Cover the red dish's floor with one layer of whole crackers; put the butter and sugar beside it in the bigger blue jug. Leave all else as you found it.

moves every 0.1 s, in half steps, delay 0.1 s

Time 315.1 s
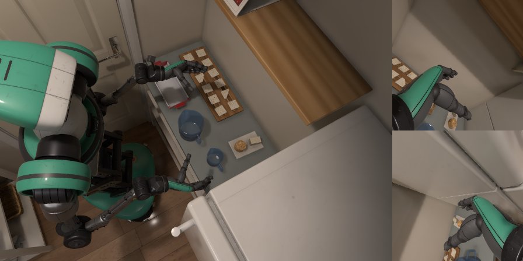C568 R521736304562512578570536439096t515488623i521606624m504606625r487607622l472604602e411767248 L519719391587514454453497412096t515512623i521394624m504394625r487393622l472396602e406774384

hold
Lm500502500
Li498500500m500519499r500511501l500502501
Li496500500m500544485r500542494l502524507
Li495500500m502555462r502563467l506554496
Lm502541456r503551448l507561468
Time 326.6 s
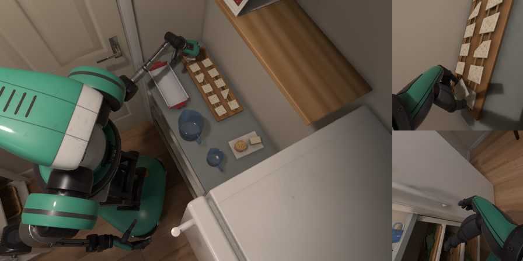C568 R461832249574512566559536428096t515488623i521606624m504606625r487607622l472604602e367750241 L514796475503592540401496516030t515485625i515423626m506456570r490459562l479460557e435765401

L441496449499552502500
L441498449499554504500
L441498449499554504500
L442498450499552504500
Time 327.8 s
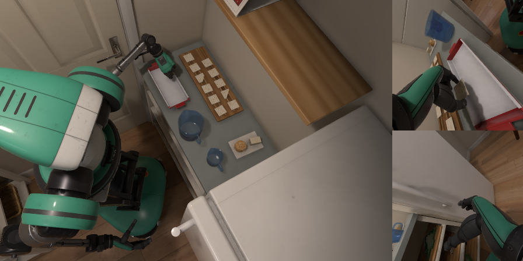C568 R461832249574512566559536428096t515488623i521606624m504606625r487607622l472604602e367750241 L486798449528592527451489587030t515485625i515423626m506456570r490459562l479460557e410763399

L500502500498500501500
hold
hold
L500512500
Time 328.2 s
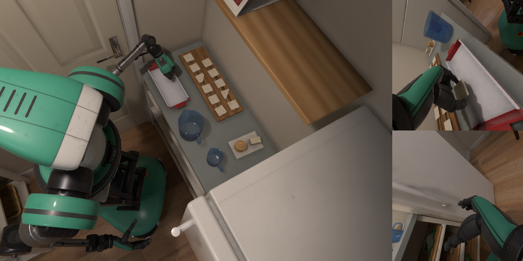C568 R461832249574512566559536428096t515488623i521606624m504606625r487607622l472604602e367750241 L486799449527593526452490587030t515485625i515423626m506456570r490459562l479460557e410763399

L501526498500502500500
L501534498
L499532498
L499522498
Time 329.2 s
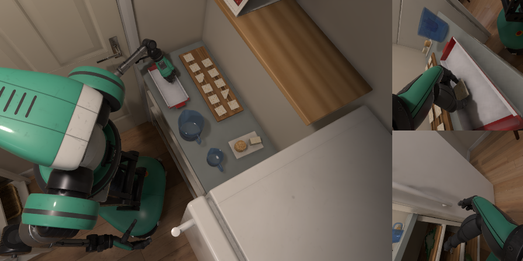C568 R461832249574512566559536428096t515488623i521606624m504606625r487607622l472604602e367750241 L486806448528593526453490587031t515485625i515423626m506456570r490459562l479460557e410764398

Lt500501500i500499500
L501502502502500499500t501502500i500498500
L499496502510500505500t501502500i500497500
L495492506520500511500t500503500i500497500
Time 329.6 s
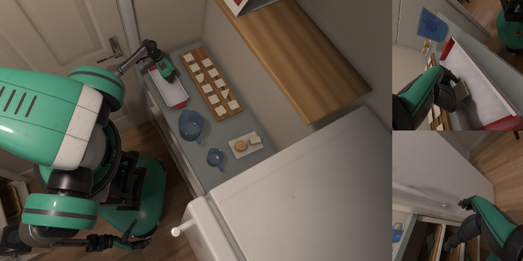C568 R461832249574512566559536428096t515488623i521606624m504606625r487607622l472604602e367750241 L486807448528593526453490588033t515487625i515422626m506456570r490459562l479460557e410764398

L493490510532500518500t500504500i500494500m500500501r500500501l500500501
L491490517537500520500t500502500i500496500m500500503r500500502l500500502
L486490525532500516500
L482494532520500511500m500500502r500500502
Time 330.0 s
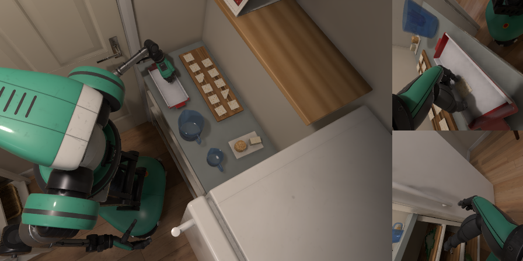C568 R461832249574512566559536428096t515488623i521606624m504606625r487607622l472604602e367750241 L484805451519588543455469584039t515490625i514416626m506456572r490459563l478460557e406762398

L480498537510500505500m500500501l500500501
L480498539r500501501
L482500537r500501501
L484500532l501501501e505498509
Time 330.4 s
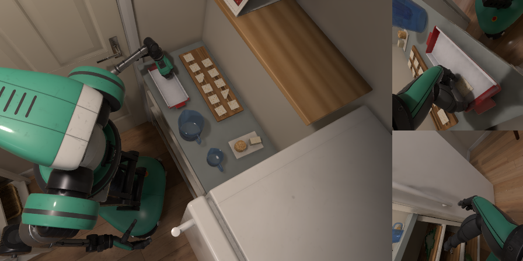C568 R461832249574512566559536428096t515488623i521606624m504606625r487607622l472604602e367750241 L480804459514585551457459580039t515490625i514416626m506456574r490460565l478460559e405760401

L488500522e506500505
L492498515
L495492506i501501499
L500484500
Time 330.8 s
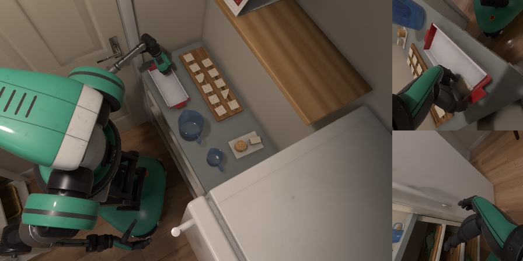C568 R461832249574512566559536428096t515488623i521606624m504606625r487607622l472604602e367750241 L478804463514585551457459580039t515490625i514416626m506456574r490460566l479461560e406760402

L506470498500498500500
L513460500499492498500
L533466505498478494500
L550480508497464490500
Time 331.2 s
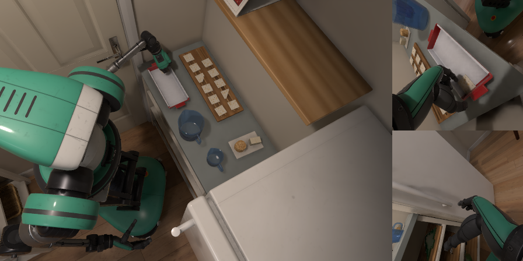C568 R461832249574512566559536428096t515488623i521606624m504606625r487607622l472604602e367750241 L479798463513585551454459579038t515490625i515417625m506456574r490460566l479461560e407760403

L565492510496454487500
L570498511498450486500
L570500511498450486500
L570500511498450486500
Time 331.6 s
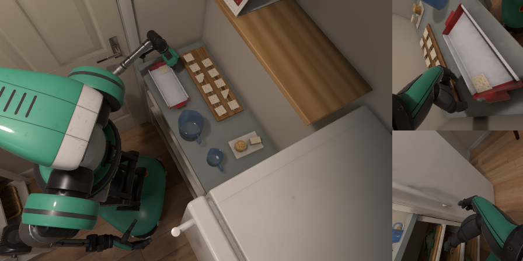C568 R461832249574512566559536428096t515488623i521606624m504606625r487607622l472604602e367750241 L490796466505585552431465564038t515490625i515417625m506456574r490460566l479461560e414762403

L570500511497450484500e559518483
L570500513497450484500e563516481
L570500511497450484500
L570500513498450486500
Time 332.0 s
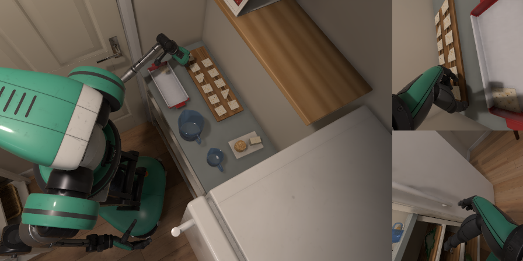C568 R461832249574512566559536428096t515488623i521606624m504606625r487607622l472604602e367749241 L505796468495587550409476533038t515490625i515417625m506456574r490460566l479461560e429766400

L570500511498450486500
L570500513498450486500
L569500513498448486500
L570500513498448486500
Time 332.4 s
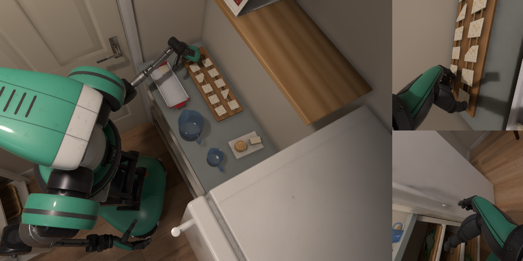C568 R461832249574512566559536428096t515488623i521606624m504606625r487607622l472604602e367750241 L517796470488588545401484504038t515490625i515417625m506456574r490460566l479461560e439766398

L570500511498450486500
L570500511498450486500
L566504512498452486500
L562508511498456486500
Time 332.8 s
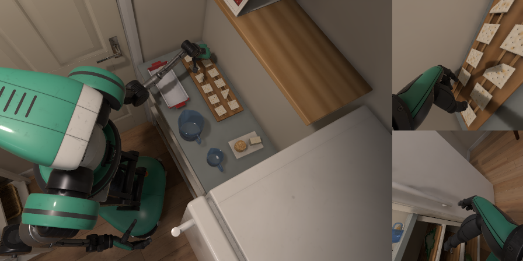C568 R461832249574512566559536428096t515488623i521606624m504606625r487607622l472604602e367749241 L532796473481591536406495465038t515490625i515417625m506456574r490460566l479461560e457762395

L544522508499468490500
L524534503501482496500
L506528500
hold
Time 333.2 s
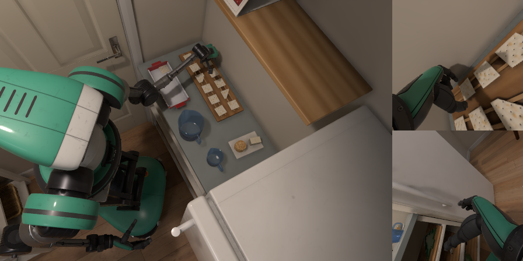C568 R461832249574512566559536428096t515488623i521606624m504606625r487607622l472604602e367749241 L539800475480593531414499448038t515490625i515417625m506456574r490460566l479461560e463760394

L500502500
hold
L500500500
hold
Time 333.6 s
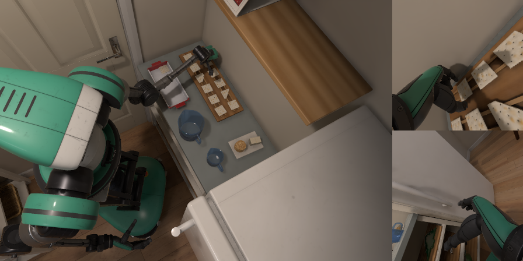C568 R461832249574512566559536428096t515488623i521606624m504606625r487607622l472604602e367749241 L540802475480593532414499448038t515490625i515417625m506456574r490460566l479461560e463760394

hold
hold
L499514498t500496500i500506501
L499526496
L499522496
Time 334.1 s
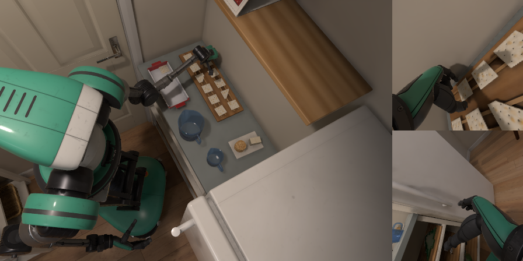C568 R461832249574512566559536428096t515488623i521606624m504606625r487607622l472604602e367750241 L539803474480593532414499448035t515488625i515420625m506456574r490460566l479461560e463760394

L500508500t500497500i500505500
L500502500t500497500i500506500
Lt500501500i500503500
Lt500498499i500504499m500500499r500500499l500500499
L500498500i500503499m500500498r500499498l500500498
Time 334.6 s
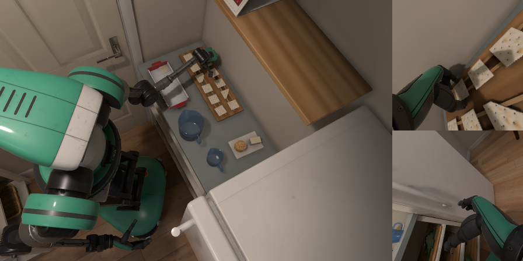C568 R461832249574512566559536428096t515488623i521606624m504606625r487607622l472604602e367749241 L539805474480593532414500448032t515487625i515424626m506456574r490460566l479461560e463760394

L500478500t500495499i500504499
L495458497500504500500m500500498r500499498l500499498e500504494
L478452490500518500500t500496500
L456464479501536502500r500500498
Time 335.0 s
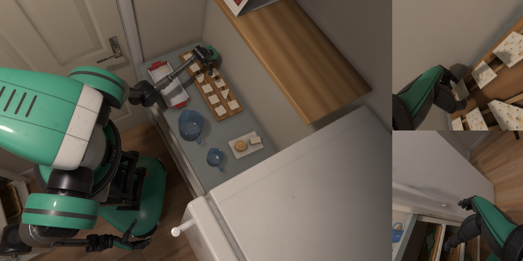C568 R461832249574512566559536428096t515488623i521606624m504606625r487607622l472604602e367750241 L539800474481593532413500450031t515486624i515425625m506456571r490459564l479461557e463760394

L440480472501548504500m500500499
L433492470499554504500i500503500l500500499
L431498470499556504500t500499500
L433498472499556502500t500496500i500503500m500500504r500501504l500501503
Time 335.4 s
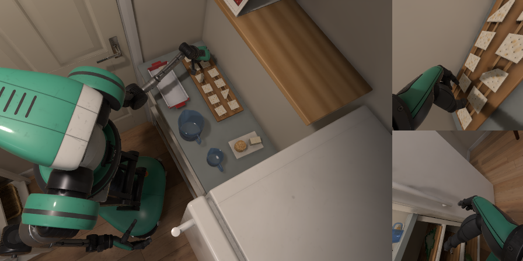C568 R461832249574512566559536428096t515488623i521606624m504606625r487607622l472604602e367750241 L526796468492592539401497485025t515483624i515429625m506456570r490459562l479460556e445767393

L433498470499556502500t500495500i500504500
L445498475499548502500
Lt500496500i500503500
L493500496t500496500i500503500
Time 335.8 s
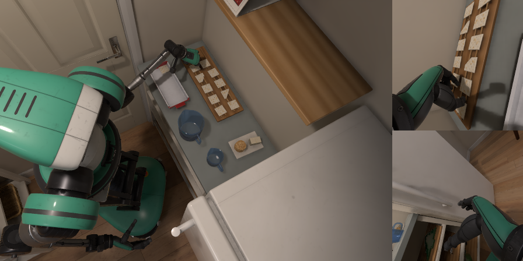C568 R461832249574512566559536428096t515488623i521606624m504606625r487607622l472604602e367750241 L516796463502592540401496515019t515478624i515432625m506456574r491460566l478461560e434768395

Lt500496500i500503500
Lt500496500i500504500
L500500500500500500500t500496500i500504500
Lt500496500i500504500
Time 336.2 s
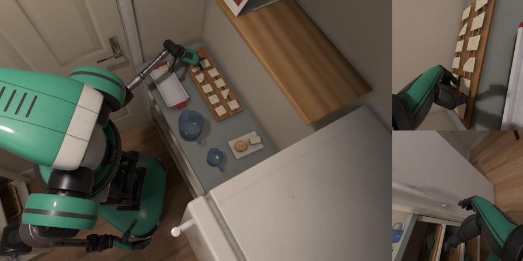C568 R461832249574512566559536428096t515488623i521606624m504606625r487607622l472604602e367750241 L516796463502592539401496516013t515474624i515436625m506456574r491460566l478461560e433768395

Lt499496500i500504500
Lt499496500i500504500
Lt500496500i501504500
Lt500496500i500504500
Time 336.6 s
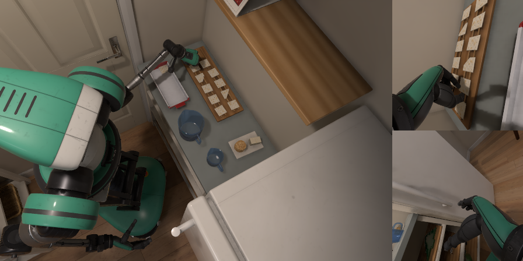C568 R461832249574512566559536428096t515488623i521606624m504606625r487607622l472604602e367750241 L516796463502592540401496516006t515469624i516440625m506456574r491460566l478461560e433768395

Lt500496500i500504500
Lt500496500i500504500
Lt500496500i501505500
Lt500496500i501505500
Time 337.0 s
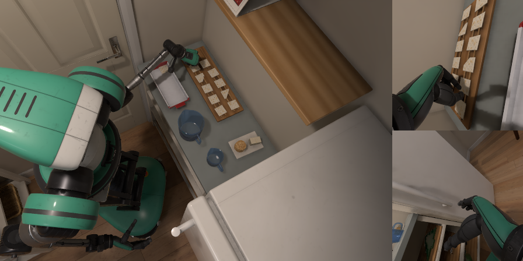C568 R461832249574512566559536428096t515488623i521606624m504606625r487607622l472604602e367750241 L516796463502592539401496516000t515463624i516446626m506456574r491460566l478461560e433768395

Lt500502500i500499500
L502498501500504500500t500508500i498489500
L505498503500508500500t500514500i498482500
L508498506500514500500t500517500i499478500
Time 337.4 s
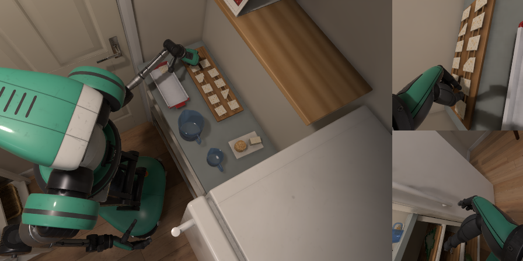C568 R461832249574512566559536428096t515488623i521606624m504606625r487607622l472604602e367750241 L516796463503592540402496517003t515467624i516443626m506456574r491460566l478461560e433768395

L512500507498520499500t500518500i500480499
L515500508498526499500t500515500i500485499
L520500511498530499500i500492499
L520498513499534498500
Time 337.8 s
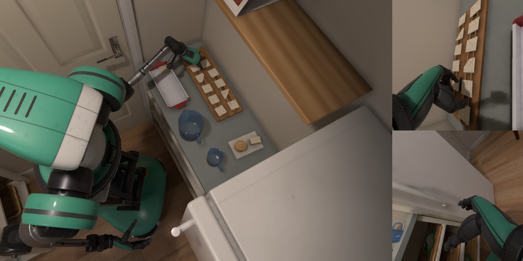C568 R461832249574512566559536428096t515488623i521606624m504606625r487607622l472604602e367750241 L520796465510592537406496534037t515488624i515418625m506456574r491460566l478461560e435765401

L520500513498536499500
L520500513498536499500
L522500512498534499500
L520498513498534499500
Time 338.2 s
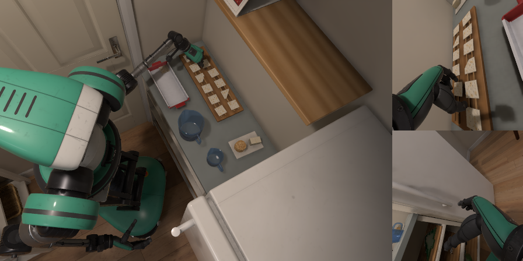C568 R461832249574512566559536428096t515488623i521606624m504606625r487607622l472604602e367750241 L524796467518593533416497554038t515490624i515417625m506456574r491460566l478461560e438761407

L522498512498536499500
L522498512498536499500
L522500510498536499500
L520500513498534499500
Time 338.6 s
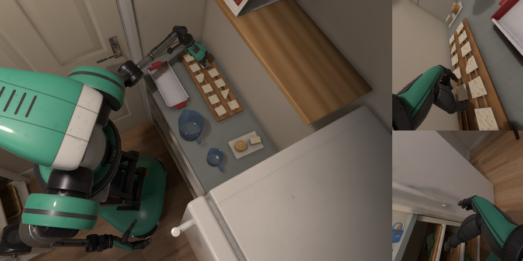C568 R461832249574512566559536428096t515488623i521606624m504606625r487607622l472604602e367750241 L528796469526593526431499573038t515490624i515417625m506456574r491460566l478461560e445754415

L520500513499532498500
L517508509499528498500
L512518507500522500500
L507524504498512501500
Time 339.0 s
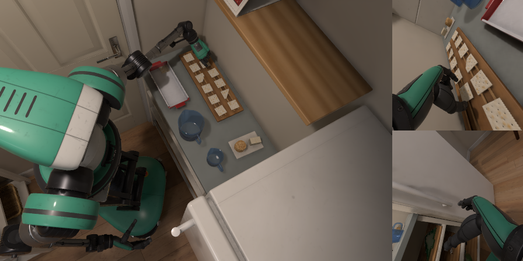C568 R461832249574512566559536428096t515488623i521606624m504606625r487607622l472604602e367750241 L533798471532593519450500587038t515490624i515417625m506456574r491460566l478461560e457741421

L502522501
L500516500
hold
hold
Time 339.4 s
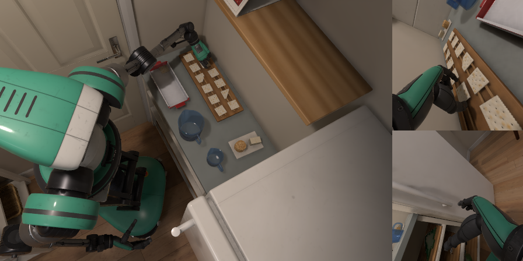C568 R461832249574512566559536428096t515488623i521606624m504606625r487607622l472604602e367750241 L533801471532593517452500587038t515490624i515417625m506456574r491460566l478461560e460738422

hold
hold
L501516504t500494500i500505500
L499530504
L499524502i500505500
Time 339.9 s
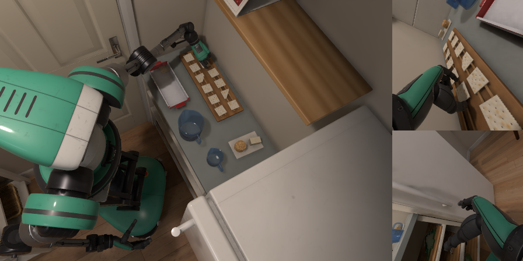C568 R461832249574512566559536428096t515488623i521606624m504606625r487607622l472604602e367750241 L533802472532593518451500587037t515489624i515418625m506456574r491460566l478461560e462736422

Lt500496500i500505500
Li500505500
Lt500498500i500502500r500500499
Lm500500498r500499498l501500498
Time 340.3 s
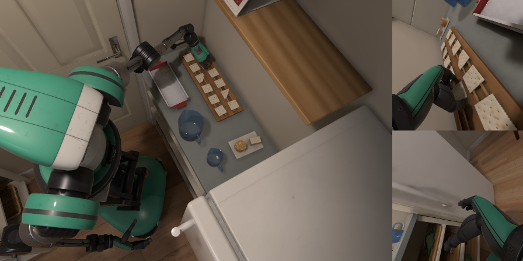C568 R461832249574512566559536428096t515488623i521606624m504606625r487607622l472604602e367750241 L533805472532593518451500587030t515485625i515423625m506456574r491460566l478461560e465731423

L500498500m500500497
L501482502t501497500i500503500r500499498
L498464499m500500498l500499498
L478460488502500499500
L456468478502500501500
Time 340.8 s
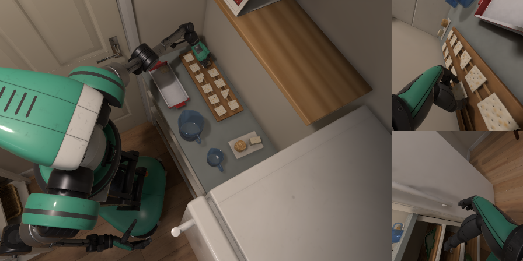C568 R461832249574512566559536428096t515488623i521606624m504606625r487607622l472604602e367750241 L533801472532593518451500587030t515484625i515423626m506456571r491459563l479460557e458740422

L442476471502500501500
L426482461502500501500t499496499i500504499r499500499
L404490451503500503500t499497500i500503500
L385496442505500503500t499500500i500500501m500500503r500501502l500501502
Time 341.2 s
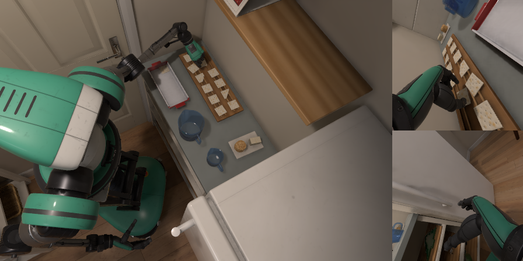C568 R461832249574512566559536428096t515488623i521606624m504606625r487607622l472604602e367750241 L522797467532593520451498587026t515482624i515426625m506456571r490459563l479460556e444750419

L379496442505500503500t500496500i500504500m500500504r500501503l500501503e388552439
L378498440503500503500t500495500i500506500e397542434
L398498451503500503500i500507500
L443500471t500496500i500505500r500500501
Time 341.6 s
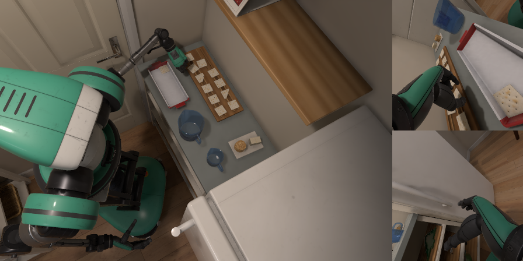C568 R461832249574512566559536428096t515488623i521606624m504606625r487607622l472604602e367749241 L499796455530592524451493587020t515478624i515429625m506456574r490460565l479461559e421761407

L483500491t500496500i500506500
L502502499499502502500t500496500i500506500
Lt500496500i500506500
Lt500495500i501506500
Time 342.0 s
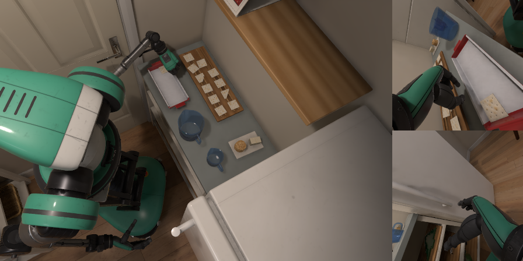C568 R461832249574512566559536428096t515488623i521606624m504606625r487607622l472604602e367750241 L492796452529593525452492587011t515472624i515437626m506456574r490460566l478461559e415763403

Li501506500
Lt500496500i501506500
Lt500495500i501506500
Lt500495500i501506499
